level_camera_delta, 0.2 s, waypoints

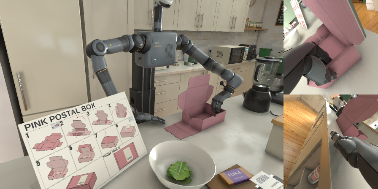R 49 563 934, 26 96 7, 92 -27 28, 26, tips 58 103 74, 33 138 102, 6 153 101, -22 144 97. L 494 480 1035, 0 100 -1, 89 1 46, 4, tips 17 -35 123, 24 -57 125, 6 -55 124, -13 -53 121. Base. Camera 1448, 1 35 94, 100 -2 0

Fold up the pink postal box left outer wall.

R500500500500500500501t499500500i501504495m500500500r500501499 L502499501497500505496t502480493i499512496m500506497r500504498 B500500500
